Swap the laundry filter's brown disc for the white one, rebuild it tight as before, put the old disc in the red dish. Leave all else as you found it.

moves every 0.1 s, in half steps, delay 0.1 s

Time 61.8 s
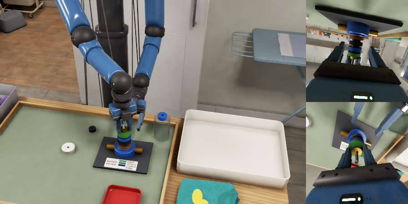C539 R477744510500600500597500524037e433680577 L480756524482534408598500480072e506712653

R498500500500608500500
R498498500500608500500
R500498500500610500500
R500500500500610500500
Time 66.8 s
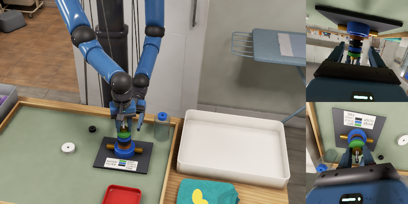C539 R477744510500600500402500482037e433679576 L480756524482534408598500480072e506712653

R500500502500528500500
R500500502500574500500
R500500502500602500500
R500500500500608500500
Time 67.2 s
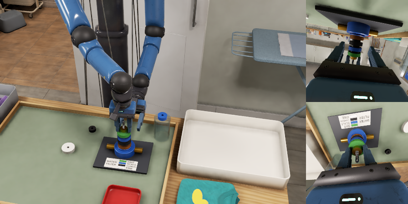C539 R477744510500600500404500529037e433680577 L480756524482534408598500480072e506712653

R500500500500608500500
R500498500500610500500
R500500500500610500500
R500500500500610500500
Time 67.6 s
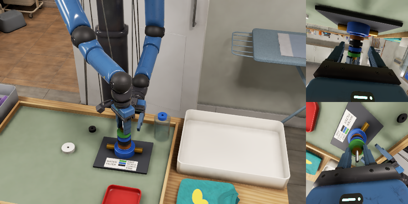C539 R477744510501600500457500590037e433680577 L480756524482534408598500480072e506712653

R500500502500608502500
R500498502500608500500
R500498500500610500500
R498500500500608500500
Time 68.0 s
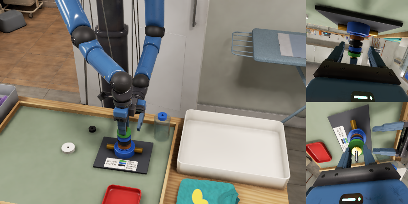C539 R477744510500600500539500592037e433680577 L480756524482534408598500480072e506712653

R500500500500608500500
R500500500500610500500
R500498500500608500500
R500500500500608500500
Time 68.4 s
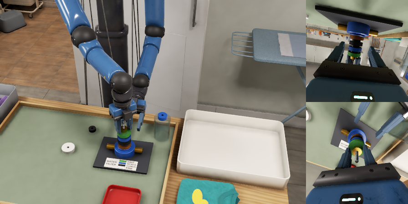C539 R477744510500600500594500534037e433679577 L480756524482534408598500480072e506712653

R500500500500610500500
R500498500500610500500
R500498502500608500500
R500500502500608500500
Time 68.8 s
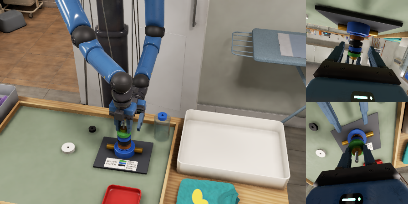C539 R477744510500600500588500452037e433679576 L480756524482534408598500480072e506712653

R500500500498608500500
R500498500498610500500
R500500500500610500500
R500500500500608500500
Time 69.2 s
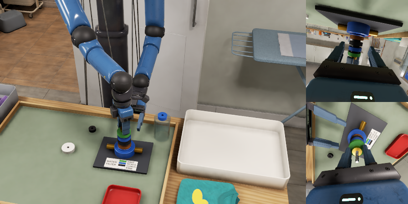C539 R477744510500600500524500403037e433679577 L480756524482534408598500480072e506712653

R500500500500580500500
R500500502500536500500
hold
hold
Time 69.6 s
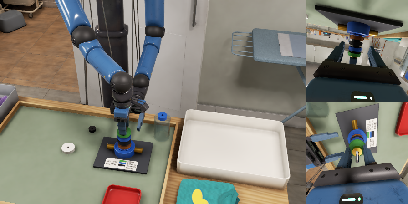C539 R477744510500600500487500401037e433679577 L480756524482534408598500480072e506712653

R500498500500498500463
hold
hold
hold
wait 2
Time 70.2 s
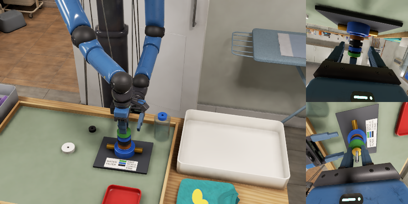C539 R477744510500600500488500401026e433679577 L480756524482534408598500480072e506712653

hold
R500500502500472500500
R498500502500426500500
R498500502500398500500
R500500502500392500500
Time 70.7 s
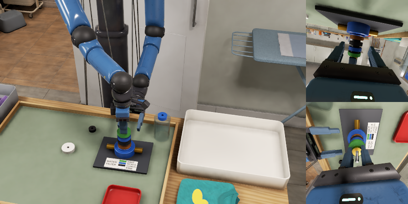C539 R477744510500600500525500403025e433680577 L480756524482534408598500480072e506712653

R500500500500392500500
R500500500502392500500
R500500500500392500500
R500500500500390500500
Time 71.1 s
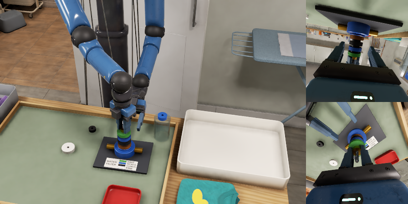C539 R477744510500600500588500453025e433680577 L480756524482534408598500480072e506712653

R500500500502390500500
R500500500500390500500
R500500500500390500500
R500500500500392500500
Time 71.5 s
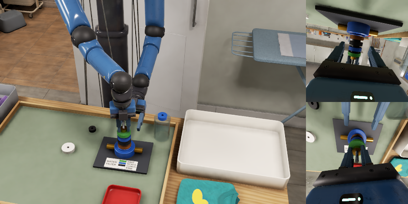C539 R476744510500600500594500534025e433680577 L480756524482534408598500480072e506712653

R500500500500392500500
R500500500500390502500
R500500500500390500500
R500500500500390500500
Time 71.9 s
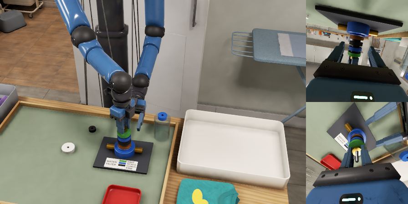C539 R476744510500600500538500593025e433680577 L480756524482534408598500480072e506712653

R500500502500392502500
R500500502500392500500
R500500502500390500500
R500500502500390500500
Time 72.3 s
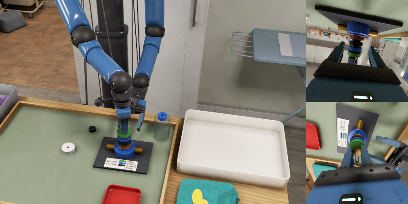C539 R476744510500600500457500590025e433680577 L480756524482534408598500480072e506712653

R500500502500390500500
R500500502500392500500
R500500502500390500500
R500500502500390500500
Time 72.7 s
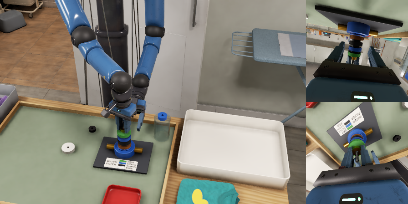C539 R476744510500600500404500528025e433680577 L480756524482534408598500480072e506712653

R500500502500420500500
R500500502500466500500
R500500502500492500500
hold
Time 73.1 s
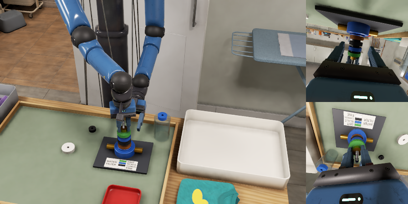C539 R477744510500600500402500482025e433680577 L480756524482534408598500480072e506712653

R500500502500500500512
hold
hold
hold
hold
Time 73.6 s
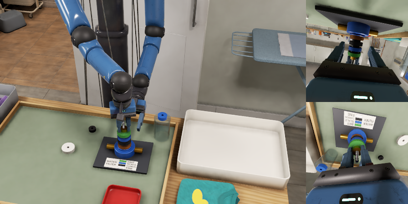C539 R477744510500600500402500481033e433680577 L480756524482534408598500480072e506712653

hold
hold
R500498498500528500500
R500498500500572500500
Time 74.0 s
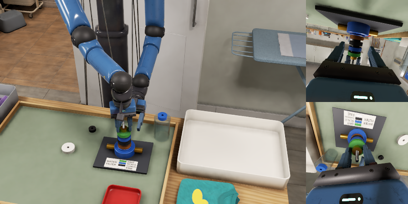C539 R477744510500600500401500490037e433680577 L480756524482534408598500480072e506712653

R500500500500598500500
R500500500500602500500
R500498500500604500500
R500498500500604500500
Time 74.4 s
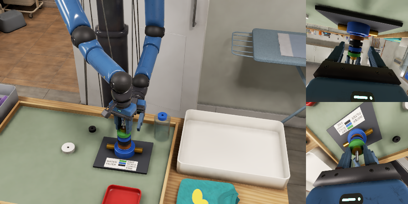C539 R477744510500600500421500562037e433680577 L480756524482534408598500480072e506712653

R498500500500604500500
R498500500500604500500
R500500502500604500500
R500500502500604500500
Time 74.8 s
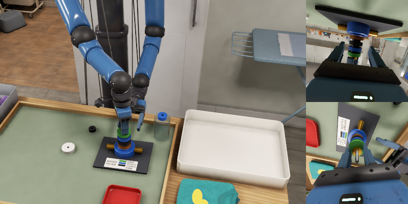C539 R476744510500600500489500599037e433680577 L480756524482534408598500480072e506712653

R500500500500604500500
R500498500500604500500
R500498500500606500500
R500500500500604500500
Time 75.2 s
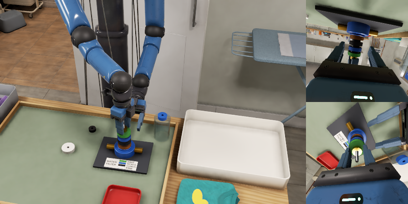C539 R476744510500600500564500576037e433680577 L480756524482534408598500480072e506712653

R500500500500604500500
R500500502500604500500
R500500502500604500500
R500500500500604500500
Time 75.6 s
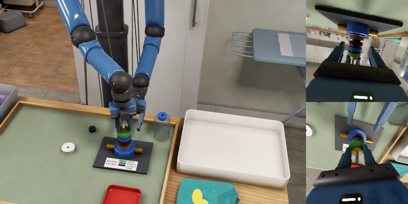C539 R476744510500600500600500507037e433680577 L480756524482534408598500480072e506712653

R500498500500604500500
R500498500500604500500
R500500500500604500500
R500500500500604500500
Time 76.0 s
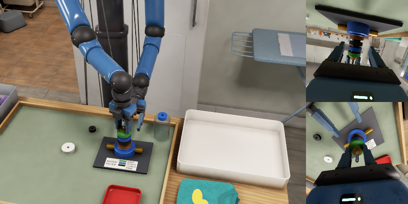C539 R476744510500600500575500434037e433679577 L480756524482534408598500480072e506712653

R500498500498604500500
R500498500498604500500
R500500502500604500500
R500500500500604500500
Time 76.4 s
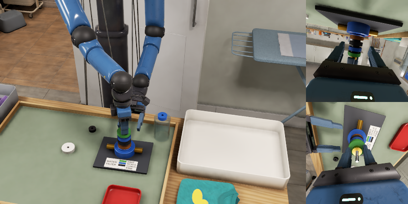C539 R477744510500600500505500400037e433680577 L480756524482534408598500480072e506712653

R500500500500576500500
R500500500500534500500
hold
hold
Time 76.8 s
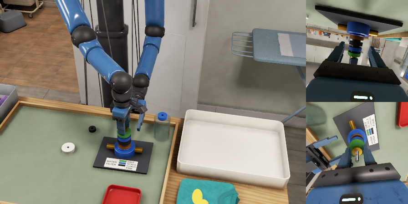C539 R476744510500600500470500405037e433679576 L480756524482534408598500480072e506712653

R500498500498500500463
hold
hold
hold
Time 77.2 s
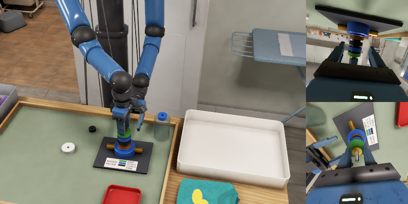C539 R477744510500600500470500405037e433680577 L480756524482534408598500480072e506712653

hold
hold
R500500502500490500500
R500500502502450500500
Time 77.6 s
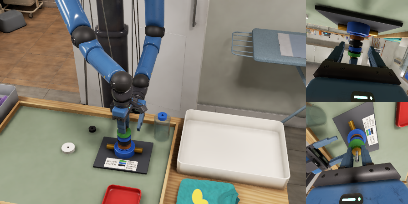C539 R477744510500600500473499404027e433680577 L480756524482534408598500480072e506712653

R500500502502410500500
R500500502500396500500
R500500502502394500500
R500500502502394500500
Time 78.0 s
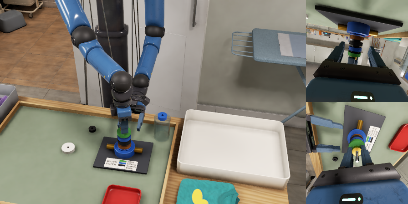C539 R477744510500600500545500411027e433680577 L480756524482534408598500480072e506712653

R500500502500392500500
R500500502500392500500
R500500502502394500500
R500500502502394500500
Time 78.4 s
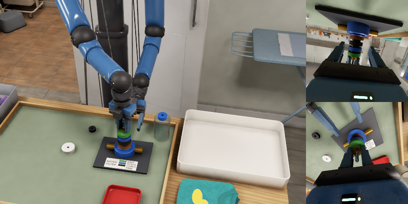C539 R477744510500600500596500472027e433680577 L480756524482534408598500480072e506712653

R500500502500392500500
R500500502500392500500
R500500502500392502500
R500500502500394502500
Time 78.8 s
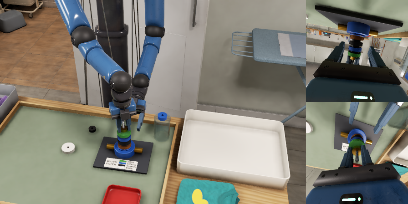C539 R476744510500600500586500551027e433680577 L480756524482534408598500480072e506712653

R500500502500394500500
R500500502500394500500
R500500502500392502500
R500500502500392502500
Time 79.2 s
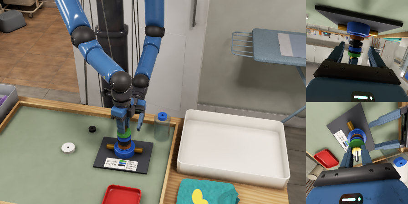C539 R476744510500600500521500598027e433680577 L480756524482534408598500480072e506712653

R500500502500394500500
R500498502500394500500
R500498502500392500500
R500498502500392500500
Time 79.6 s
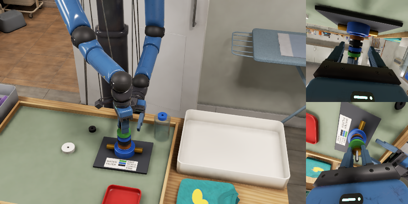C539 R476744510500600500443500582027e433680577 L480756524482534408598500480072e506712653

R500496502500394500500
R500496502500394500500
R500494502500394500500
R500494502500392500500
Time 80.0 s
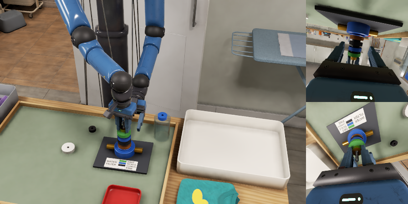C539 R476743510500600500401500515027e433680577 L480756524482534408598500480072e506712653

R500494502500402500500
R500496500500444500500
R500498500500482500500
R500498500
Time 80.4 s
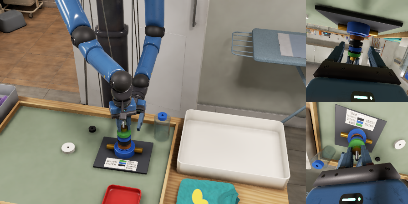C539 R476743510500600500405500469027e433680577 L480756524482534408598500480072e506712653

hold
R500496500 L498498498
R500480500 L494498484500502500500
R500462500 L490498466
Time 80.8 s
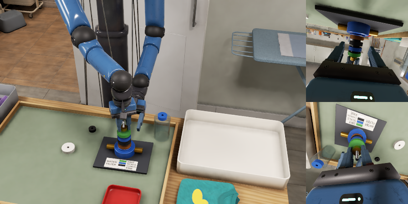C539 R477741510500600500405500469027e433680577 L479756523481534408598500480072e505712652

R500446500 L489498446
R498436500500506500500 L487500438
R492440504500524500500 L491500448
R484454508500542500500 L492500466
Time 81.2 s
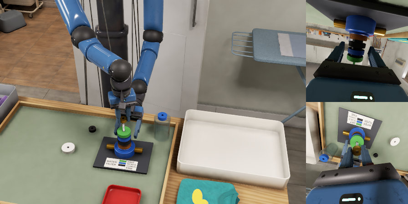C539 R476728510500600499403500477027e433680577 L477756511481534408598500479072e503713640

R468474514502554500500 L496498482
R450490519502562500500
R430502525500576500500
R416508531498588500500
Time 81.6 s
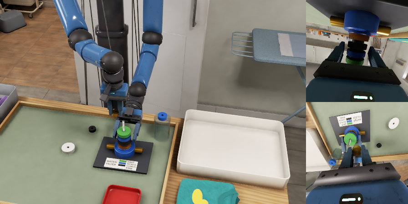C539 R465725514501600499403501526027e426688581 L476756508481534408598500479072e502713638

R408512533494598494500
R408516533488602490500
R418522531492602492500
R428532527502602494500
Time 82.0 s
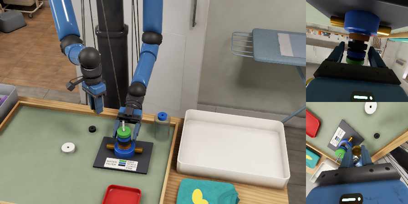C539 R446729521504600492448509585027e413701594 L476756508481534408598500479072e502713638

R440544521510602498500
R450554517514604502500
R462566514512604502500
R472576510506602500500
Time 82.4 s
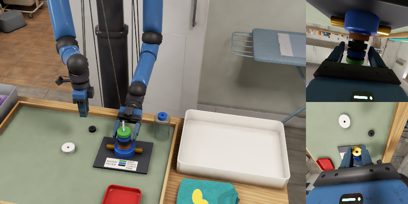C539 R434741525500600499525501597027e408704599 L476756508481534408598500480072e502713638

R484586506502602500500
R492592504500602500500
R496596504498598500500
R500594502498586500500
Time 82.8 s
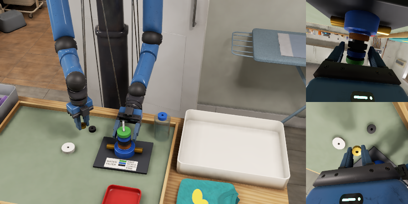C539 R432762526500600500585500552027e406706602 L476756509481534408598500480072e502713638

R502580500500550500500
R502562498
R500540500498502498500
R500522502
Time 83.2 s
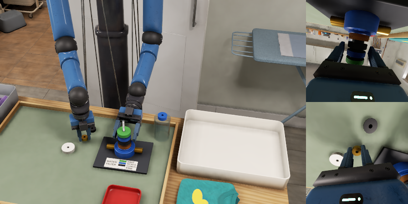C539 R432776526500600500595500532027e406706601 L476756508481534408598500480072e502713638

R500510502
hold
hold
hold
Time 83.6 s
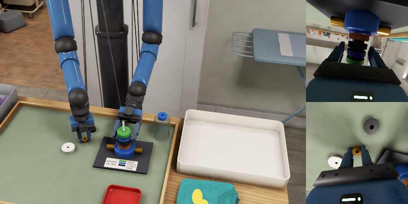C539 R432777526500600499595500532027e406706601 L476756509481534408598500480072e502713638

R500502500502500500540 L500500500502500500460
R500502500500500500540 L500500500500500500460
R500502500500500500540 L500500500500500500460
R500502500500500500540
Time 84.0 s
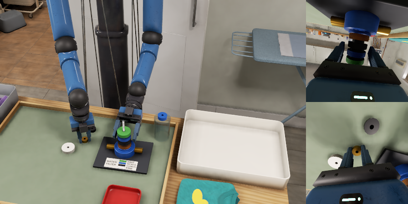C539 R432777526500600500595500532027e406705601 L476756509481534408598500480070e502713638

R500502500500500500540 L500500498500500500460
R500500500500498500531 L500498498500500500460
L500500500500500500490
L500500500500500500490
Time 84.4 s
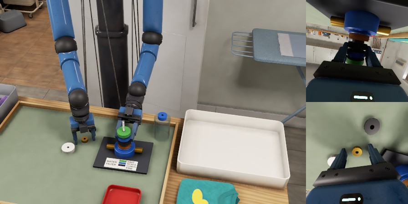C539 R432778526500600500595500532067e406705601 L476756508481535408598500480053e502713638

L500496500500500500490
L500486500
L500472500
L500456500
